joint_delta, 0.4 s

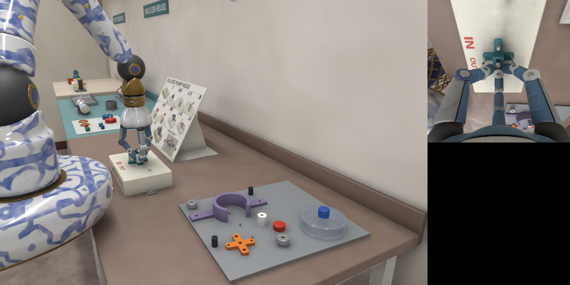R joints -72 31 -41 128 40 33 30, 343 217 83, 0 2 -100, 87 -49 -1, 16, tips 0 -16 147, 14 7 147, -14 9 146. Torso joints 574. Base. Camera 135 -679 411, 43 85 -31, 89 -46 -2

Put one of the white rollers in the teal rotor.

R506504506499506495495499t500499500i501500500m499500500 B500500500
